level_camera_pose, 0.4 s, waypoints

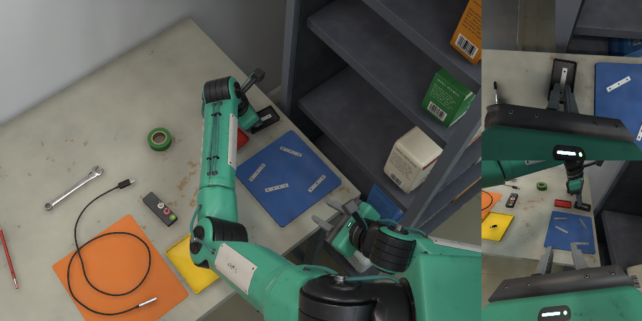R 156 1142 486, -51 59 63, 62 -26 74, 36. L 9 1259 800, 38 90 22, 50 0 -87, 9. Camera 1279, -2 88 47, 100 2 0
R539785371449559563562474574036 L502815450538590522550500413009

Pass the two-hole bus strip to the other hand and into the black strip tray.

L502815450538590522550500413019
